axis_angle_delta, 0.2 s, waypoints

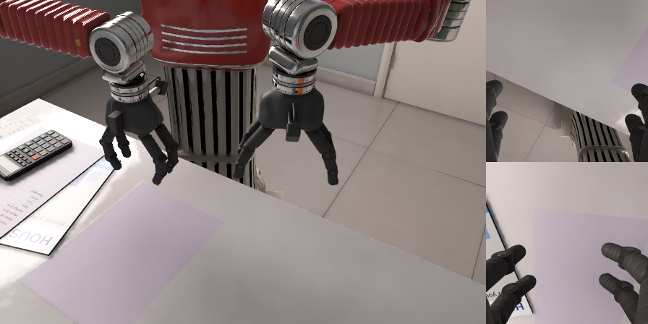R 516 -52 109, -1 -1 -100, 36 93 -1, 77, tips 18 -50 147, 18 43 147, -18 43 147, -18 -43 147. L 571 206 171, 0 0 -100, 0 -100 0, 126, tips 18 74 147, 18 -74 147, -18 -74 147, -18 74 147. Camera 1118 184 620, -77 -7 -63, -9 100 1

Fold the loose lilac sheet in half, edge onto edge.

right position: 1.7 3.2 -3.0; rotation: 0.19 -0.33 -0.92 1.2; gripper: 6.7; thumb: 0.0 0.8 0.0; index: 0.0 -0.4 0.0; middle: 0.0 -0.4 0.0; ring: 0.0 0.4 0.0
left position: 0.0 0.0 -0.1
